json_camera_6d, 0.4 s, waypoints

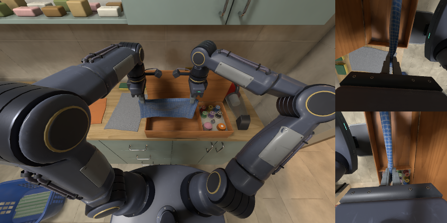R 120 -57 552, 0 60 80, 0 -80 60, 7. L -123 -57 552, 0 61 79, 0 79 -61, 7. Base. Head 0 53. Camera 651, 0 -61 -80
{"right": {"position": [0.120, -0.057, 0.552], "rotation": [-1.000, -0.004, 0.001, 0.004, -0.797, 0.604], "gripper": 0.007}, "left": {"position": [-0.123, -0.057, 0.552], "rotation": [1.000, 0.005, -0.001, -0.004, 0.794, -0.608], "gripper": 0.007}, "base": [0.000, 0.000, 0.000], "head": [0.001, 0.919]}

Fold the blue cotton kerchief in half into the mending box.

{"right": {"position": [0.119, -0.057, 0.552], "rotation": [-1.000, -0.007, 0.010, 0.012, -0.796, 0.606], "gripper": 0.004}, "left": {"position": [-0.124, -0.057, 0.552], "rotation": [1.000, 0.003, -0.001, -0.003, 0.793, -0.609], "gripper": 0.004}, "base": [-0.001, -0.042, 0.001], "head": [0.002, 0.919]}
